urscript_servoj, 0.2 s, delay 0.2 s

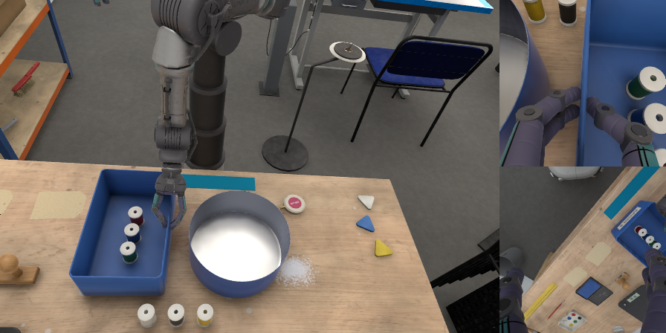R joints 145 -10 47 64 -18 -85 -43, 324 35 395, 0 0 -100, 0 100 0, 83, tips 0 -50 96, 8 49 97, -8 49 97. L joints 104 6 -4 97 40 38 86, 394 314 76, 50 50 -71, 70 -71 0, 2, tips 0 7 96, 8 -6 97, -8 -6 97. Torso joints 479. Camera 588 600 658, -54 -36 -76, -67 73 13
servoj([2.5388, -0.1809, 0.8243, 1.1181, -0.3221, -1.4810, -0.7495]) # right
rq_move(0) # right
set_thumb([0.000, -0.050, 0.096]) # right
set_index([0.008, 0.049, 0.097]) # right
set_middle([-0.008, 0.049, 0.097]) # right
servoj([1.8185, 0.1101, -0.0732, 1.6971, 0.7003, 0.6644, 1.5096]) # left
rq_move(250) # left
set_thumb([0.000, 0.007, 0.096]) # left
set_index([0.008, -0.006, 0.097]) # left
set_middle([-0.008, -0.006, 0.097]) # left
set_torso([0.479])

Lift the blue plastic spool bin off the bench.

servoj([2.5401, -0.1799, 0.8245, 1.1216, -0.3221, -1.4790, -0.7488]) # right
servoj([2.0337, 0.0180, -0.1205, 1.8174, 0.8150, 0.5597, 1.4466]) # left
rq_move(255) # left
set_thumb([0.000, -0.026, 0.063]) # left
set_index([0.008, 0.021, 0.076]) # left
set_middle([-0.008, 0.022, 0.075]) # left
